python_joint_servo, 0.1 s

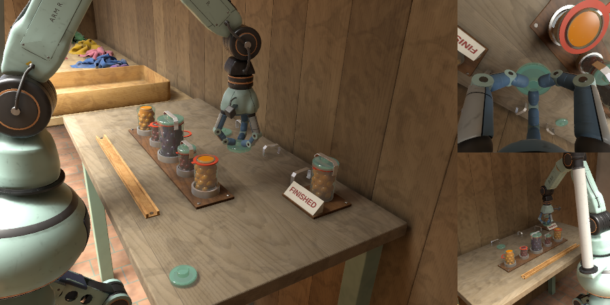R joints 13 15 110 3 44 -120, 420 -95 114, 1 0 -100, -26 97 0, 17, tips 0 -17 131, 14 8 132, -14 7 132. Torso joints 216. Base. Camera -39 -840 491, 45 79 -42, 87 -49 2
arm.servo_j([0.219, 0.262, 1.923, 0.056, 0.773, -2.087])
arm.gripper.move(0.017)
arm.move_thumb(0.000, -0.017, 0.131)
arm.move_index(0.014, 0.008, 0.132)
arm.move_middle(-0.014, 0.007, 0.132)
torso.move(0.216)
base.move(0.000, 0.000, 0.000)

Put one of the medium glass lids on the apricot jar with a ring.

arm.servo_j([0.251, 0.139, 2.066, 0.057, 0.761, -2.094])
arm.gripper.move(0.002)
arm.move_thumb(0.000, -0.012, 0.129)
arm.move_index(0.007, 0.004, 0.127)
arm.move_middle(-0.006, 0.004, 0.127)
